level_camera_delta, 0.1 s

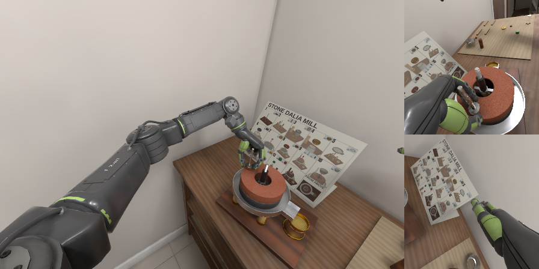R 475 296 216, 0 100 -1, 39 1 92, 30, tips 56 104 74, 27 144 96, 4 154 102, -18 145 97, -40 123 85. L 171 442 427, -8 95 -31, -98 -1 21, 23, tips 17 -28 125, 24 -65 125, 5 -67 125, -10 -42 56, -22 -42 51. Base. Head 28 36. Camera 622, 0 58 81, 100 0 0

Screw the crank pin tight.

R500500500500500500499t500500501i500500500m500500499r500500500l500500500 L499500500500458500508t498505499i500495500m501498500r500501506l501502505 B500500500
